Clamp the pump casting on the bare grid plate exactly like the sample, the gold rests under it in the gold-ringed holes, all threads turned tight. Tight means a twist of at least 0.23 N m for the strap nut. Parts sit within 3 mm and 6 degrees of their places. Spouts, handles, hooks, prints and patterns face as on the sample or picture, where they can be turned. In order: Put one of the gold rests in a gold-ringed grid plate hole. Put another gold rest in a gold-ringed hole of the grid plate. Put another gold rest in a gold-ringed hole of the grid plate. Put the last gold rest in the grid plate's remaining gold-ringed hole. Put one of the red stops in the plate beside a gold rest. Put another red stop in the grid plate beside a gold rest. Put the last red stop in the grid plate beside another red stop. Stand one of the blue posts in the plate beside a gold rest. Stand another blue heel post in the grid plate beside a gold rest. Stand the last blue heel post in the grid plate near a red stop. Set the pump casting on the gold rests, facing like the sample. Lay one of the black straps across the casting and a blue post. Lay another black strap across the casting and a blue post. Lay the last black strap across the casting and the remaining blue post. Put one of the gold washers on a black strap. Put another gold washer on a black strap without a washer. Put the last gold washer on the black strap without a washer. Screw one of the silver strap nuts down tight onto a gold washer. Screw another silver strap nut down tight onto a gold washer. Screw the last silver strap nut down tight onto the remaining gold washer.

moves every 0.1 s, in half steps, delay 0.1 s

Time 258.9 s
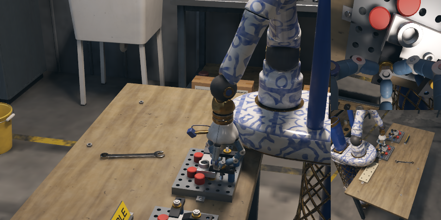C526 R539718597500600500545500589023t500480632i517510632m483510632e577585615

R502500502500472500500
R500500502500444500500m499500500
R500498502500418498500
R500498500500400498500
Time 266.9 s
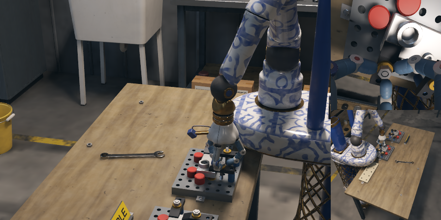C526 R539718597500600501541499591026t500478632i518511633m482510632e577586614

R500498498498418500500
R500498498500400500500
R498498500500392500500
R500500500500392498500
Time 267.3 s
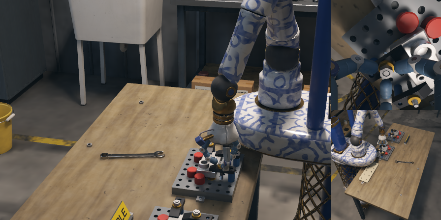C526 R539718597500600500476500597026t500479632i518511633m482510632e573584618

R500500500500390498500
R500498500500392498500
R500498500498392500500
R500500500498392500500
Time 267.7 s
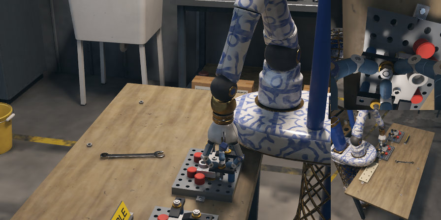C526 R539718597500600500412500547026t500479632i518511633m482510632e568583623

R500500500500392498500
R500500500500392498500
R498500500500392500500
R500500500500390500500
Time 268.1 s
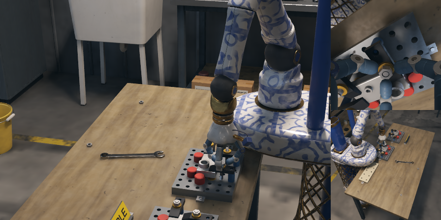C526 R539718597500600500406500467026t500479632i518511633m482510632e563583627

R500500500500392498500
R500500500500392498500
R500500500500392500500
R500500500500392500500
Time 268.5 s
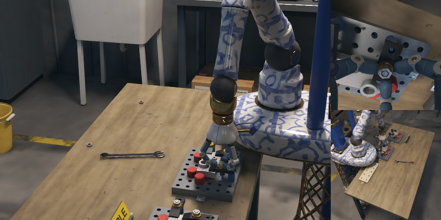C526 R539718596500600500462500408026t500479632i518511633m482510632e558584631

R500498502500392498500
R500498502500392498500
R500500500500390500500
R500500500500390500500
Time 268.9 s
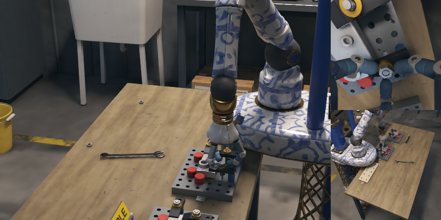C526 R539718597500600500542500409026t500479632i518511633m482510632e552585636

R500500502500392498500
R500500502500392498500
R500500500500392500500
R502500500500392500500
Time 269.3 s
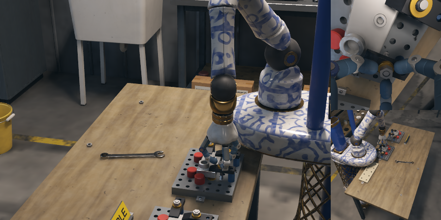C526 R539718597500600500596500471026t500479632i518511633m482510632e546587641

R502500500500392498500
R500500502500392498500
R500500502500390500500
R502500500500394500500t500502501i497498500m502499500
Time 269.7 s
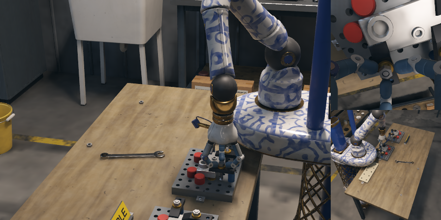C526 R539718597500600500586500551026t500479632i518511633m482510632e539590647

R500500500500410498500t500505501i496497500m504498500
R500500500500432498500i496497500
R500500500498462500500t500505500i495497500m504497500
R500500500500488500500t500504500i495497500m504497500
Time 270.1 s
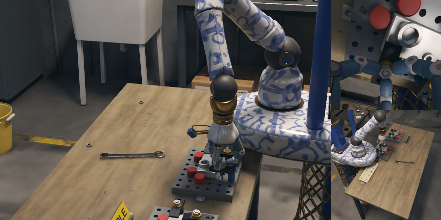C526 R539718597500600500541500591018t500484633i515508633m485509632e534595651

R500498502500498500500t500499500i495497500m504497500
Rt500500499i498499499m501500500
Rt500509493i488493490m511494491
R500500500500506500500t500518487i479488479m521489480
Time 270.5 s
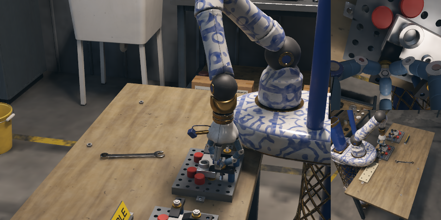C526 R539717597500600500538500592014t500484633i512507634m487507633e533595652

R500500498500528500500t500523482i473485470m527485471
R502500500500556500500t500520484i475486474m525486475
R502500500500582500500t500516488i479487479m521487480
R502500500500598502500t500517487i478487478m522487479
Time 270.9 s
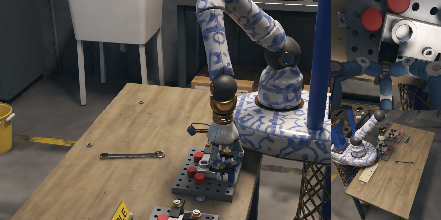C526 R539718597500600500564500577011t500486632i511507632m488507632e535593650

R500500500500606502500t500519485i476486475m524486476
R500500500500608500500t500521483i474485471m526485472
R500500500500608500500
R500500500502608500500
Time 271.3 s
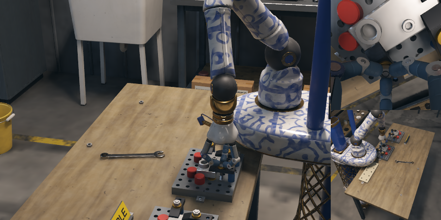C526 R539718597500600499600500507011t500486632i511507632m488507632e541589645

R500500498502608500500
R500500498500608500500
R500500498500608502500
R500500498500608502500e532488470
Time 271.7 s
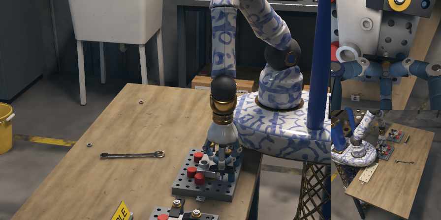C526 R539718597500600500573499431011t500486632i511507632m488507632e547586640

R500500498500608500500
R500500498500608500500
R498500498500608500500
R500500498500608500500
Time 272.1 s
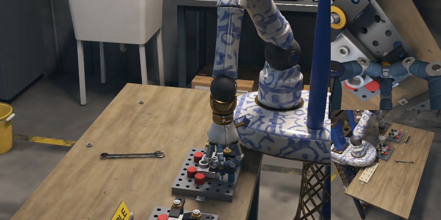C526 R539718597500600500498500400011t500486632i511507632m488507632e554584634

R500500500500608502500
R500500500502608502500
R500500500500608500500
R500500500500606500500
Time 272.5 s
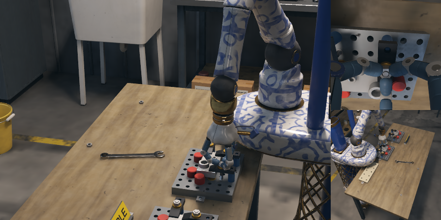C526 R539718597500600500425500434011t500486632i511507632m488507632e559583630

R500500500500608500500
R500500500500608500500
R500500500502608502500
R500500500502608502500
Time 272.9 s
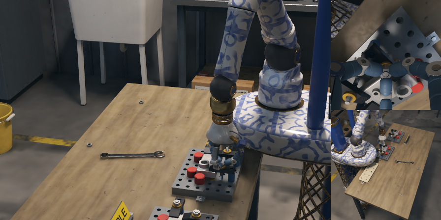C526 R539718597501600499401501511011t500486632i511507632m488507632e563583626

R502500500500606500500
R502500502500608500500
R502500502502608500500
R502500502502608502500
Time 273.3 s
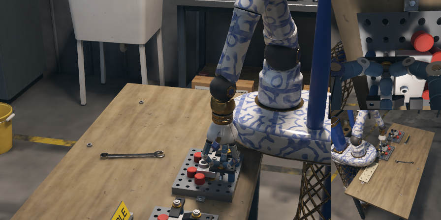C526 R539718597501600500441501581011t500487632i511507632m488508632e568584622

R502500502502608502500
R502500502500606500500
R502500502500608500500
R502500502502606500500
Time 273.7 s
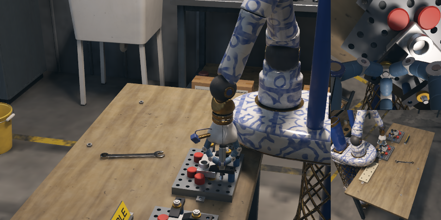C526 R539718597500600499519501598011t500487632i512507632m488507632e574585617

R502500500502590500500
R502500500500568500500i474484471m526484471
R502500502500538500500
hold
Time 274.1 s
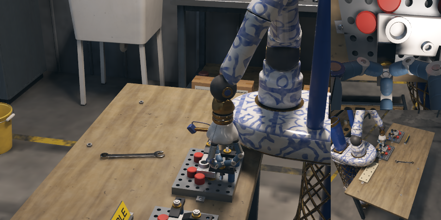C526 R539718597500600499571501570012t500486632i512507633m488508632e578586613

hold
Rt500516488i478487479m521486479
Rt500506496i491495494m508495494
Rt500499500i500500501m500500501
Rt500499500i501501500m499501500
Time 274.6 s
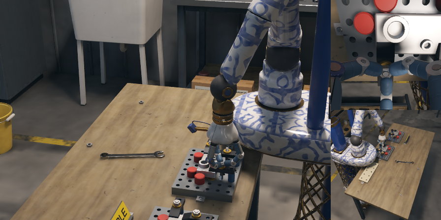C526 R539718597500600500572500569012t500486632i512506633m488508632e579586613

R500500500500502500500t500498500i502501500m498501500
R500500500t500498499i502502499m498502499
Rt500494500i505504500m495503500
Rt500494500
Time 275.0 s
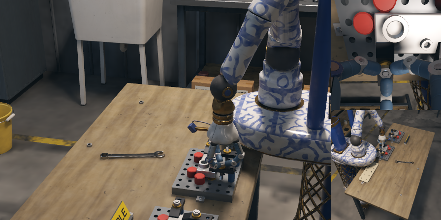C526 R539718597500600500573500568016t500484632i514507633m487509632e579586613

Rt500496500i503502500m496501500
Rt500499500m498500500
hold
Rt500501500
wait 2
R500486500t500499500i501501500m499500500
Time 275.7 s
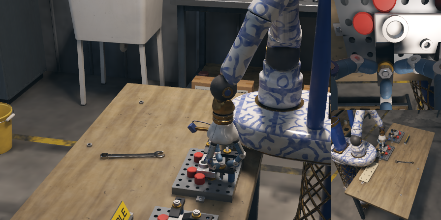C526 R539718597500600500573500568026t500479632i518510633m482511632e579586613

R496472503500496500500
R478464515500482500500
R454464531500468500500
R424476547500454500500
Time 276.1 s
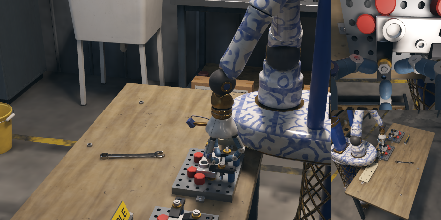C526 R537713598500600500568500573027t500478632i519511633m481511632e580584617

R404490559500440500500
R395498564500432500500
R395500566500428500500
R395500568500424500500
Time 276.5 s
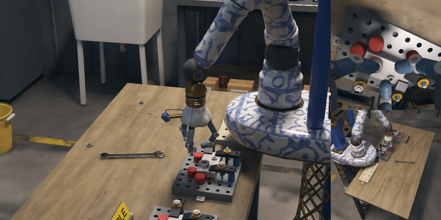C526 R517710610500600499532500595028t500478632i519511633m481511632e567584623

R395500568500420500500
R393500565500418502500e430526532
R393500565500418502500
R395500566500416502500
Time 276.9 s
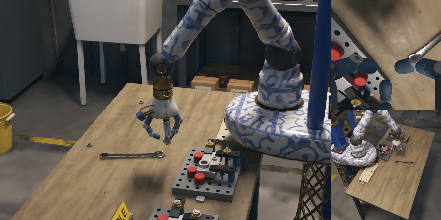C526 R494710625501600500473500596028t500478632i519511633m481511632e550588630

R395500568500414500500
R395500566500416500500
R395500564498418502500
R395502566498418502500
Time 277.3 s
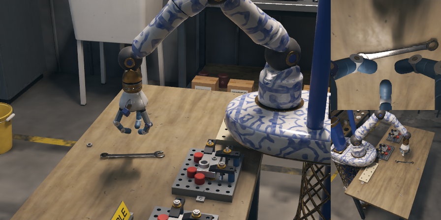C526 R470710639501600500420501561028t500478632i519511633m481511632e534597640

R395506566500420502500
R395518564500424502500
R400532560498428500500
R413558552498432500500
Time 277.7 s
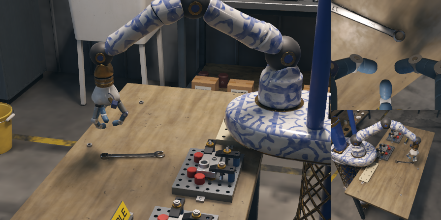C526 R447712654501600500400501504028t500478632i519511633m481511632e519612654

R431578540500438502500
R459578521500452504500
R483564506500468504500
R494536499500484502500
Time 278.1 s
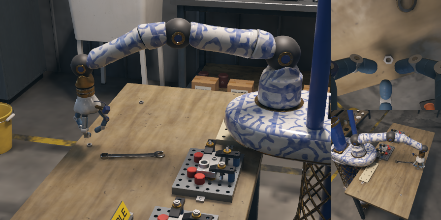C526 R432726663501600500408501460028t500478632i519511633m481511632e509638662

hold
hold
hold
R500500498
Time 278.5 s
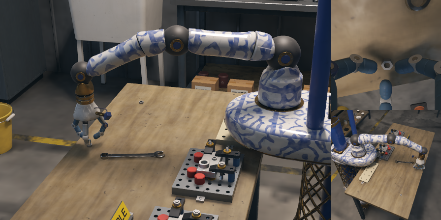C526 R432731663501600500411500454028t500478632i519511633m481511632e508642662

hold
R500500498
hold
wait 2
R498506500502500500500
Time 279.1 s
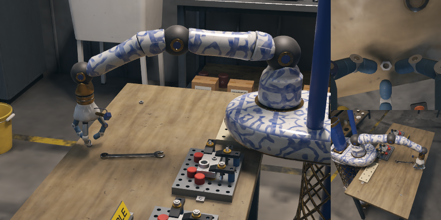C526 R432731663500600500411500454028t500478632i519511633m481511632e508642662

R494516501
R494522501
R498526500500500502500
R500522500
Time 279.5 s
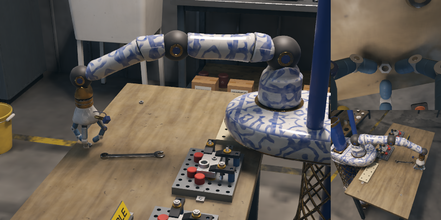C526 R430735663500600500411500454028t500478632i519511633m481511632e508646662

R502514500
R500506500
hold
hold
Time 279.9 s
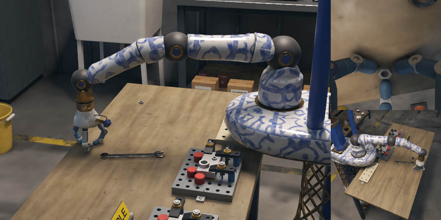C526 R431737663499600500411500454027t500478632i519511632m481510632e508647662

Rt500503500i498499500m502499500
Rt500505500i496498500m504498500
hold
Rt500504501i497498501m504498501
Rt500503501i497498501m504498501
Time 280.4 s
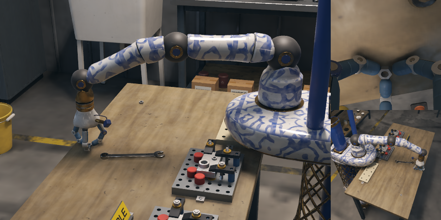C526 R431737663499600500411500454020t500483632i515509632m484509632e508648662

Rt500503501i497498501m504498501
Rt500504500i496497500m504498500
Rt500500499i499499499m501500499
Rt500504496i493496495m507496494
Rt500509493i487493490m513492489
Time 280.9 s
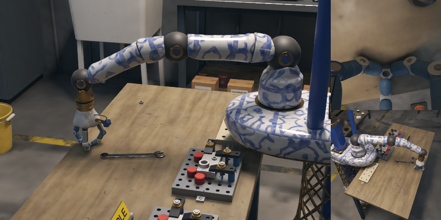C526 R430737663499600500411499454014t500485633i513508633m487507633e508647662

Rt500512491i484491487m517490486
Rt500511493m516491488
hold
hold
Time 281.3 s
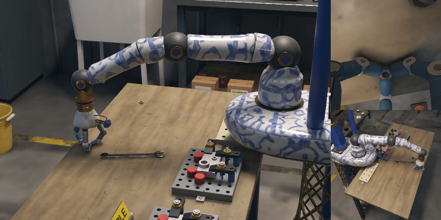C526 R431737663499600500411500454012t500486631i512507631m488507631e508648662

R502494500
R502484500
R500470500
R500462500
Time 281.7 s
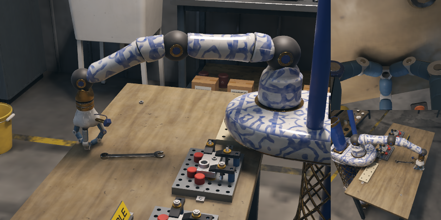C526 R431736663499600500411500454012t500486631i512507631m488507631e508646662

R500470500
hold
hold
hold
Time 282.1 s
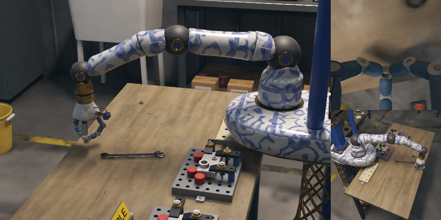C526 R431730663499600500411500454012t500486631i512507631m488507631e508642662

hold
hold
hold
R500498502
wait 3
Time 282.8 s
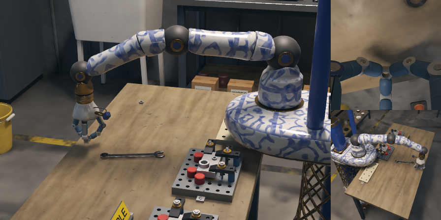C526 R431730663499600500411500454012t500486631i512507631m488507631e508642662

B496499500
B485495500
B472490500
R506496501 B467488500
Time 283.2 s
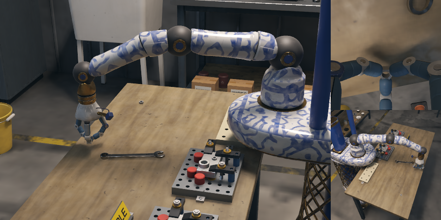C526 R435731663500600500411500454012t500486631i512507631m488507631e511642662

B473491500
B487496500
hold
hold
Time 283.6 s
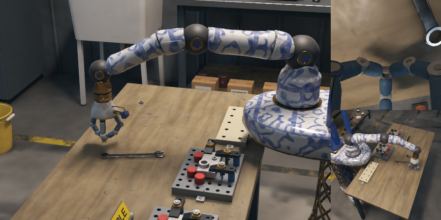C526 R445730664499600500411499454012t500486631i512507631m488507631e523642663

hold
hold
hold
hold
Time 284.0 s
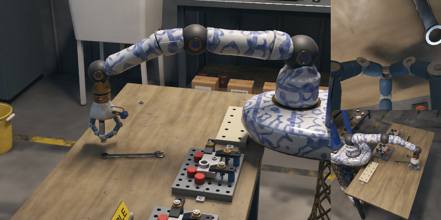C526 R445730664499600500411500454012t500486631i512507631m488507631e523642663

R500486500500496500500
R502470498500490500500
R511446495500470500500
R523424491500446500500
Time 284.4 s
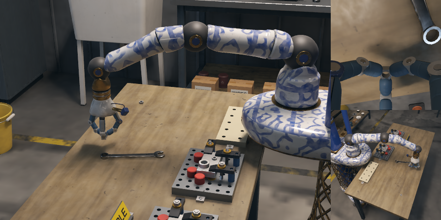C526 R445726663499600500414500448012t500486631i512507631m488507631e523640663

R549422482500426498500
R570432470500414498500
R581450462500410498500
R587468460500410496500
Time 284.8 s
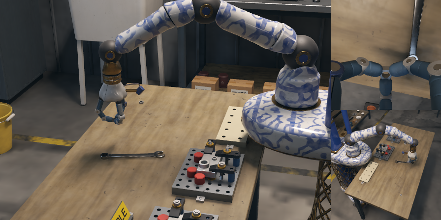C526 R457710658498600500457500410012t500486631i512507631m488507631e530617663

R587484460500410496500
R586494460500408496500
R583498462499408496500
R581498464499410496500
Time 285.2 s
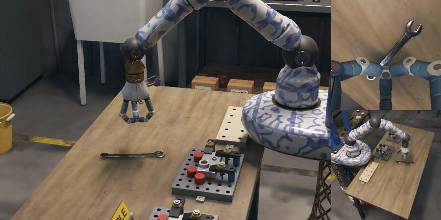C526 R476707650499600501525501403012t500486631i512507631m488507631e541600665

R581500464500410498500
R581500464500410498500
R579500463500410496500
R579500463499410496500
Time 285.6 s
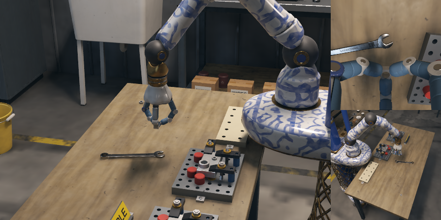C526 R494707642499600501581501442012t500486631i512507631m488507631e550592667

R581500464498410498500
R583498462500410498500
R583498462500410498500
R583500462498412498500
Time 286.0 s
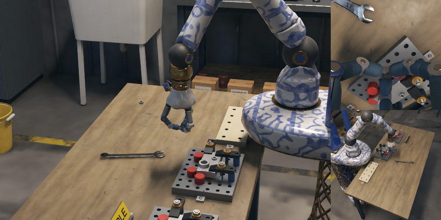C526 R512707633499600501600501508012t500486631i512507631m488507631e557587668

R587500460498412498500
R592502457500410496500
R596506455500412496500e501500510
R592510459500420498500e483514524
